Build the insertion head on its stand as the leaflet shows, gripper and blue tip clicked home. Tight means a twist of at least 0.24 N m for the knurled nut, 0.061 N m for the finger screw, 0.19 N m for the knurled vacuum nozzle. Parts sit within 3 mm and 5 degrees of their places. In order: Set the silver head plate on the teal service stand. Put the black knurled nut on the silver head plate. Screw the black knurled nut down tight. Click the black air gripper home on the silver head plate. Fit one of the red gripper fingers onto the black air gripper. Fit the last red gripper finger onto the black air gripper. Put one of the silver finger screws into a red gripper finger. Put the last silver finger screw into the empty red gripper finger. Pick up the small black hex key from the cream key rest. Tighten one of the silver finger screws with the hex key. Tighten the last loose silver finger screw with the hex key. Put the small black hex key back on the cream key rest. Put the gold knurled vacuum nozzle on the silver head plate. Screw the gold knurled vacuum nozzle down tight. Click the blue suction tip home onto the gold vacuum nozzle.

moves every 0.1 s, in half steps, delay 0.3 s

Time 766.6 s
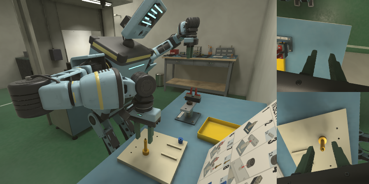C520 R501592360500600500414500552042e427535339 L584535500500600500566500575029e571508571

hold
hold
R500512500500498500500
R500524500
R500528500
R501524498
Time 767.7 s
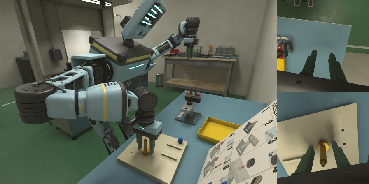C520 R501603360500600500414500551042e428539339 L584535500500600500566500575029e571508571

hold
R500500500500500500494
hold
hold
R500500500500500500494
hold
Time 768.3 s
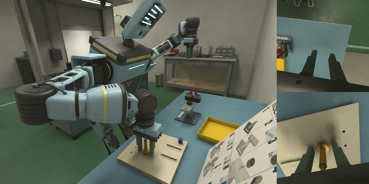C520 R501604360500600500414500551036e428539339 L584535500500600500566500575029e571508571

R500500500500500500494
hold
R500500500500500500494
hold
R500500500500500500494
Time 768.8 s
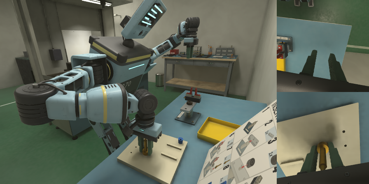C520 R501604360500600500414500551025e428539339 L584535500500600500566500575029e571508571

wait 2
R502470501500498500500
R504440505500488500500
R514430515500460500500e515474498
R524436526500430500500e534474497
R531452530500414500500e542482497
R531470533500410500500e542488497
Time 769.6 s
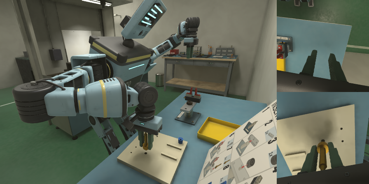C520 R503594361500600500408500538025e429536339 L584535500500600500566500575029e571508571

R531482533500408500500e543492498
R531486533501408498500e544492501
R531488533503408499500
R531490533500408500500
R531490533500408500500
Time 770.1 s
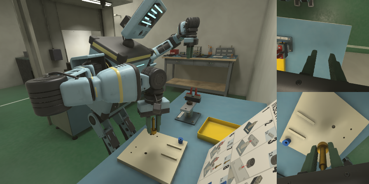C520 R511586370500600500410500456025e441532338 L584535500500600500566500575029e571508571

R531488533501408498500e545492506
R530490535501410498500e543488507
R530490535500410500500
R531488533500408500500
R531488533501408498500
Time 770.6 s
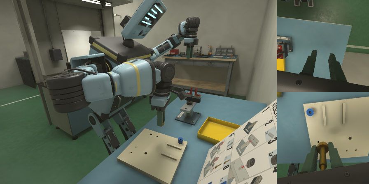C520 R520583379500600500477500403025e453531340 L584535500500600500566500575029e571508571

R531488533501408498500
R530488532500408500500e545492515
R531490533500408500500e543494514
R531490533501408498500e542498516
R530490532500408500500e544496520
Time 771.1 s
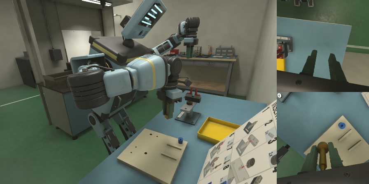C520 R528580388500600500560500420025e466530343 L584535500500600500566500575029e571508571

R531486533501408498500
R530490535501408498500
R530490535500408500500
R531488533500408500500
R531488533501408498500e540492527
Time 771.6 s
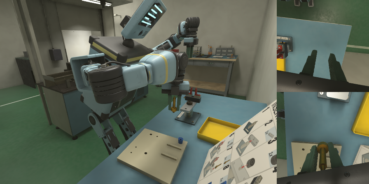C520 R537577398500600500600500495025e478530348 L584535500500600500566500575029e571508571

R531488533501408498500
R530488532500408500500
R531490533500408500500
R531490533501408498500
R531494533501408498500
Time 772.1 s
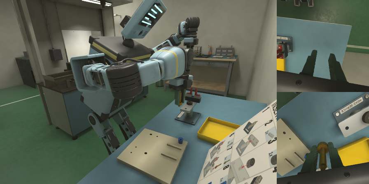C520 R545574407500600500568500574025e489529355 L584535500500600500566500575029e571508571

R530502532499408497500
R530518532498412499500
R526536530500422500500e527514525
R517548518500450500500
R506548506501478498500
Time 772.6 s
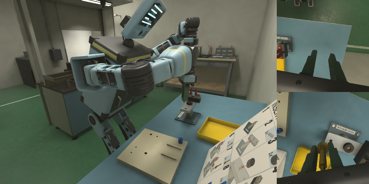C520 R554574416500600500488500599025e498531363 L584535500500600500566500575029e571508571

R501530503501492498500
R500510500
hold
hold
R502500504
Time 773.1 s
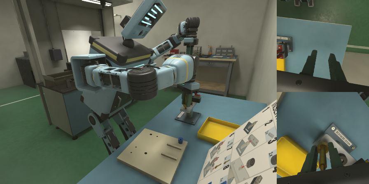C520 R556584418501600500464500593025e500535365 L584535500500600500566500575029e571508571

R505502508
R505506508499500502500
R502508504
R500508500
R498506499
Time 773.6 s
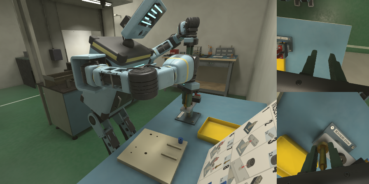C520 R557584420500600500464500593025e501536366 L584535500500600500566500575029e571508571

R498506499
R500506500
hold
hold
R501502498500530500500
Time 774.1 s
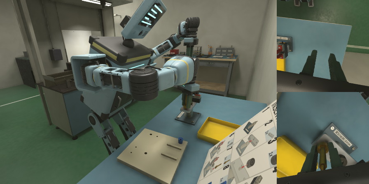C520 R557586420500600500464500593025e501537366 L584535500500600500566500575029e571508571

R501502498500562500500
R501502498500590500500
R500502500500608500500
R500502500500616500500
R500502500499618502500
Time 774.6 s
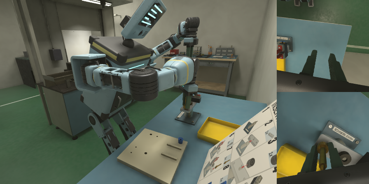C520 R557586420500600500505500600025e501537366 L584535500500600500566500575029e571508571

R500502500499616502500
R500502500499612502500
R500502500499612502500e500494500 L500500500
R500502500499612502500
R502502501499612502500
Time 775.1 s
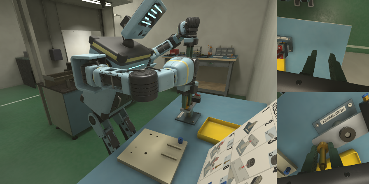C520 R557587420500600500591500542025e501537366 L584535500500600500566500575029e571508571

R502502501499612502500
R502502501500612500500
R502502501500612500500
R502502501499612502500
R502502501499612502500
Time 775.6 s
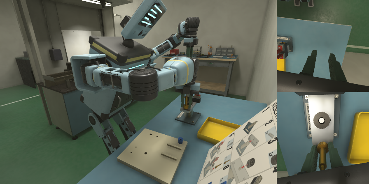C520 R557587420500600500581500441025e501537366 L583535500500600500566500575029e571508571

R503502499500612500500
R503502499500612500500e498494499
R503500499500612500500
R503502499500612500500
R503500499499612502500
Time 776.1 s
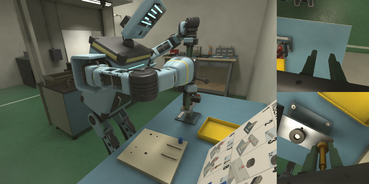C520 R557587420500600500488500401025e501537366 L583534500500600500566500575029e571508571

R503500499499612502500
R503500499499612502500
R503500499497614501500
R501500498497610501500
R501500498499586502500
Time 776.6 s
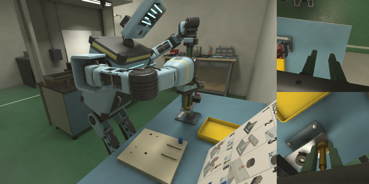C520 R557587420500600501407500462025e501537366 L583535500500600500566500575029e571508571

R501500498500556500500
R503500499500528500500
hold
hold
R501502498500498500510
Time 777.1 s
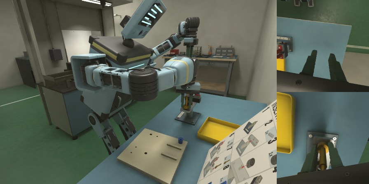C520 R557587420500600500404500529025e501537366 L584535500500600500566500575029e571508571

hold
R500500500
R499498502500480500500
R499500502500450500500
R500500500500420500500
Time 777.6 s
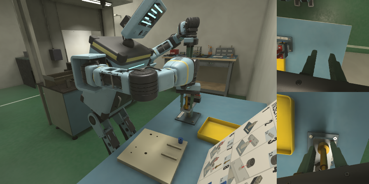C520 R557587419500600500404500529035e501537366 L584535500500600500566500575029e571508571

R500500500500400500500e500494500
R502500501501390498500
R500500500501386498500
R500500500500384500500
R500500500500384500500
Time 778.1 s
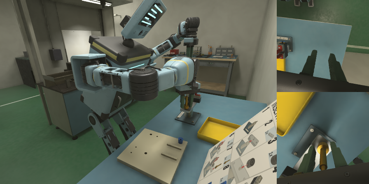C520 R557587420500600500411500455035e501536366 L584535500500600500566500575029e571508571

R500500500501386498500
R500500500501386498500
R500500500500386500500
R500500500500386500500
R500500500501386498500
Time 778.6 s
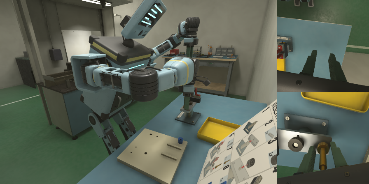C520 R557587420500600500499500400035e501537366 L584535500500600500566500575029e571508571

R500500500501386498500e498494496
R500500500500386500500
R500500500500386500500
R500500500500384500500
R501500498500386500500
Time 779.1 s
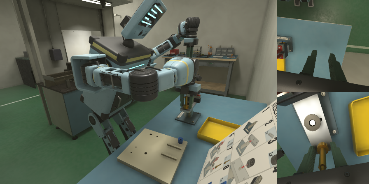C520 R557587420500600500588500452035e501537366 L584535500500600500566500575029e571508571

R500500500502386501500
R500500500502386501500
R500500500501386498500
R500500500501386498500
R500500500500384500500e500494500
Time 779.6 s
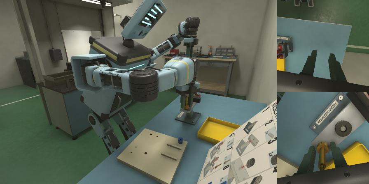C520 R557587419499600500583500556035e502537366 L584535500500600500566500575029e571508571

R500500500500386500500
R500500500500404500500
R500500500500432500494
R500500500500460500500
hold
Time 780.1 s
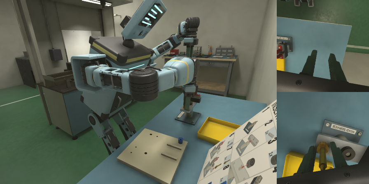C520 R557587419500600500495500600035e501537366 L584535500500600500566500575029e571508571

R500500500500498500494
hold
R500500500500500500494
hold
R500500500500500500494
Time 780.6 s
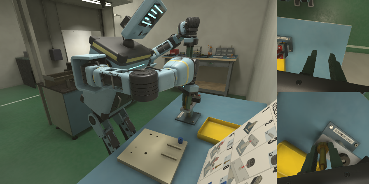C520 R557587420500600500477500597025e501537366 L584535500500600500566500575029e571508571

R500500500500502500500
R500500500500522500500
R500500500500550500500
R500500500500578500500
R500500500500600500500
R500500500500610500500
R500500500499614502500
R500500500499614502500e498492499
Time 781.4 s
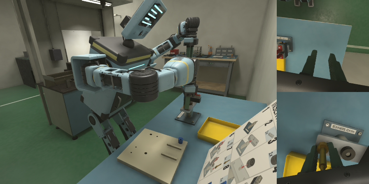C520 R557587420500600500532500595025e501538366 L584535500500600500566500575029e571508571

R500500500499614502500
R500500500499614502500
R502500501499614502500
R502500501499614502500
R502500501499616502500
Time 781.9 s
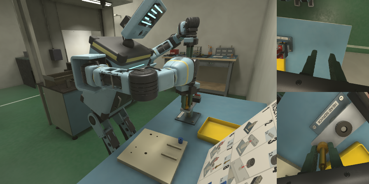C520 R557587419500600500599500516025e501537366 L584535500500600500566500575029e571508571

R502500501499616502500
R502500501500614500500
R502500501500614500500
R503500499500614500500
R503500499500614500500
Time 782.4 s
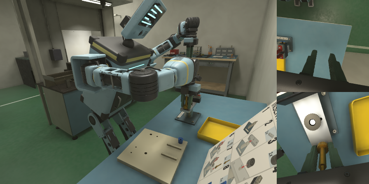C520 R557587419500600500560500420025e501537366 L584535500500600500566500575029e571508571

R503500499500616500500e500492500
R503500499499616502500
R503500499499614502500
R503500499500614500500
R503500499498614499500
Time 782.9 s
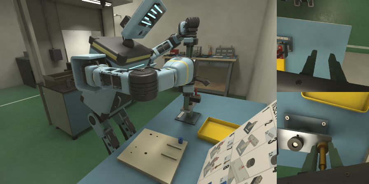C520 R557587420500600500457500410025e501536366 L583534500500600500566500575029e571508571

R503500499499616502500
R503500499499614502500
R501500498499596502500
R501500498499570502500
R501500498499540502500
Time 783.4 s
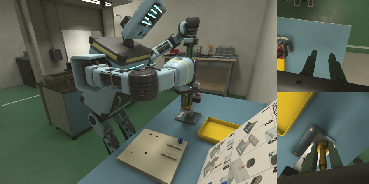C520 R557587420500600500400500495025e501537366 L583535500500600500566500575029e571508571

R501500498499516502500
hold
hold
R501500498500498500510
hold
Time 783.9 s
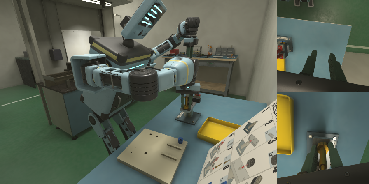C520 R557587420500600500405500530025e501537366 L584535500500600500566500575029e571508571

hold
hold
R499500502500492500500
R500500500500466500500
R500500500500436500500
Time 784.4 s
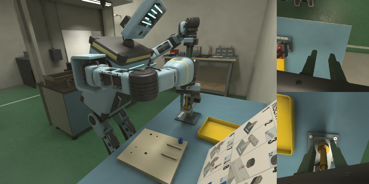C520 R557587419500600500404500529035e501537366 L584535500500600500566500575029e571508571

R500500500500410500500
R500500500500392500500
R500500500500386500500e500494500
R500500500501386498500
R500500500501386498500
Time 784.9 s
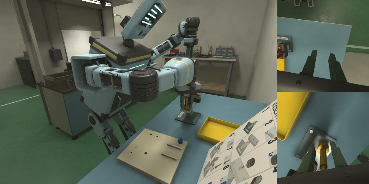C520 R557587419500600500407500464035e501537366 L584535500500600500566500575029e571508571

R500500500500386500500
R500500500500386500500
R500500500501386498500
R500500500501384498500
R500500500500386500500
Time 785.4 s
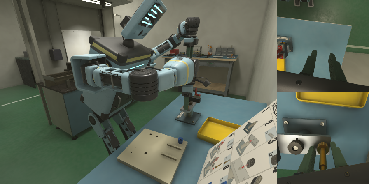C520 R557587420500600500488500401035e501537366 L584535500500600500566500575029e571508571

R500500500500386500500
R500500500500386500500e500494500
R500500500501386498500
R500500500503386499500
R500500500500386500500
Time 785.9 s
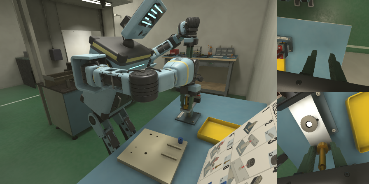C520 R557587419500600500582500443035e501537366 L584535500500600500566500575029e571508571

R500500500500386500500
R500500500500384500500
R500500500500386500500
R500500500501386498500
R500500500500386500500
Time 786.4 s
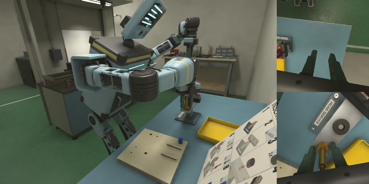C520 R557587419500600500588500547035e501538366 L584535500500600500566500575029e571508571

R500500500500386500500e500492500
R502500501500394500500
R500500500500416500500
R500500500500444500494
R500500500500474500500
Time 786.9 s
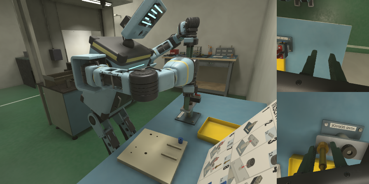C520 R557587420500600500503500600035e501537366 L584535500500600500566500575029e571508571

R500500500500494500494
hold
R500500500500500500494
hold
R500500500500510500494
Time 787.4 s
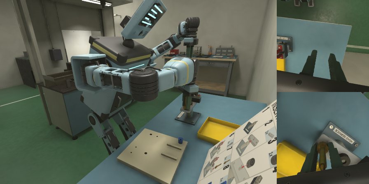C520 R557587420500600500477500597025e501537366 L584535500500600500566500575029e571508571

R500500500500536500500
R500500500500564500500
R500500500500590500500
R500500500500606500500
R500500500500614500500
R500500500499614502500
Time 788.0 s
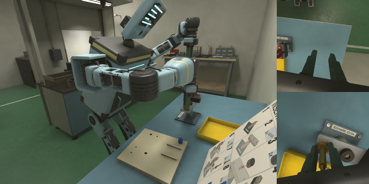C520 R557587420500600500522500598025e501537366 L584535500500600500566500575029e571508571

R500500500499614502500
R500500500500616500500e500494500
R502500501500614500500
R502500501499614502500
R502500501499614502500
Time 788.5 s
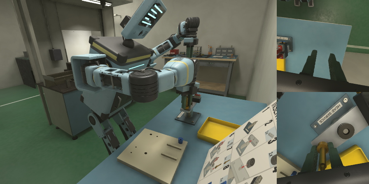C520 R557587419500600500596500526025e501537366 L584535500500600500566500575029e571508571

R502500501500614500500
R502500501500616500500
R502500501500616500500
R503500502500614500500
R504500500500614500500
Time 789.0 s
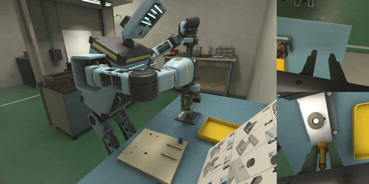C520 R557587419500600500568500427025e501537366 L584535500500600500566500575029e571508571

R504500500500614500500e500494500
R503500499500614500500
R503500499499614502500
R503500499499616502500
R503500499500616500500
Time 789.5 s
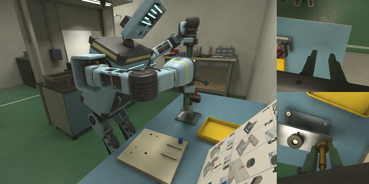C520 R557587420500600500468500405025e501537366 L583535500500600500566500575029e571508571

R504500498498616499500
R504500498497614501500
R502500497499606502500
R501500498499584502500
R501500498499556502500
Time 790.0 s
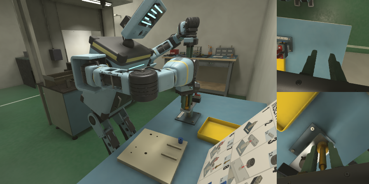C520 R557587420500600500401500485025e501537366 L583534500500600500566500575029e571508571

R501500498499526502500
hold
hold
R501500498500500500510
hold
